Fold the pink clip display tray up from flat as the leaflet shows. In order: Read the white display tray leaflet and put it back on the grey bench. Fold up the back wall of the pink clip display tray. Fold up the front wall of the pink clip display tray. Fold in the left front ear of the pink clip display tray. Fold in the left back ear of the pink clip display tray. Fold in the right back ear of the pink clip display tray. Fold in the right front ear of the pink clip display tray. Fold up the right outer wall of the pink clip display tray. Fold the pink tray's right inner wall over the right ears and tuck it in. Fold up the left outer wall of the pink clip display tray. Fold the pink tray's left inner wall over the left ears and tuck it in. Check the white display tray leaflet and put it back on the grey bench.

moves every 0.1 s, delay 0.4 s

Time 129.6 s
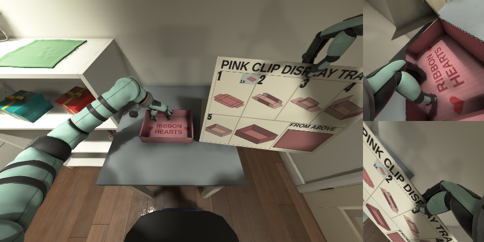C552 R573533312500600491499509600000t513535604i518546605m504545605e627516249 L477607343495600498404495474049t512491604i518429606m504430605e409576286 E500539

L498498528501496500500
L498498528501496500500
L498498525501496500500
L498498521501496501500
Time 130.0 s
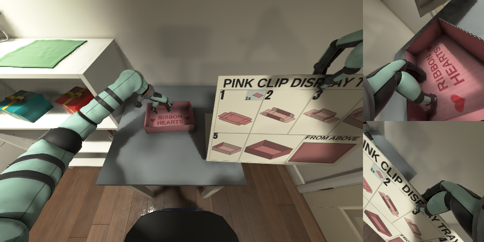C552 R573533305500600490498510599000t513535604i518546605m504545605e628515244 L476607356495600498405495468049t512491604i518429606m504430605e417573291 E500539

L499497511
L500497502
hold
hold
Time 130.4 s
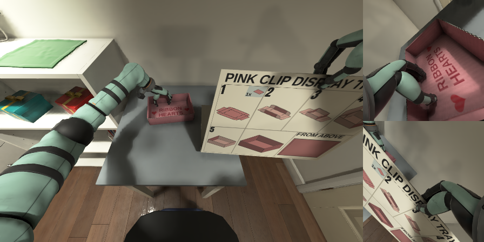C552 R573533305500599490498510599000t513535604i518546605m504545605e628515244 L476607367495600497407494463049t512491604i518429606m504430605e426568296 E500539

hold
L502491493501494500500
L506482486501488500500
L506475483500489499500
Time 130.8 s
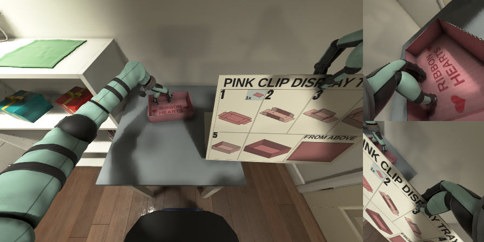C552 R573533305500599490498510599000t513535604i518546605m504545605e628515244 L476607368495600498408494462049t512491604i518429606m504430605e427567296 E500539

L504470485500493499500
L501468487
R500498499 L499468487t500501500i500499500m500499500
L495474482501500499500
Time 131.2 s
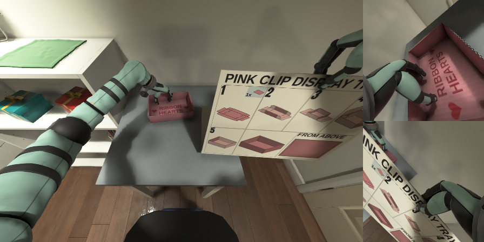C552 R573533305500599490498510599000t513535604i518546605m504545605e628515244 L478601364495600498413495450049t512491604i518429606m504430605e420568294 E500539

R497497499 L490481475502501498500t500502500i500498500m500498500
R486497497 L485485466503502497500
R473498495 L482485458504502496500t500503500i500498500m500497500
R464498494 L479485454504501496500m500498500
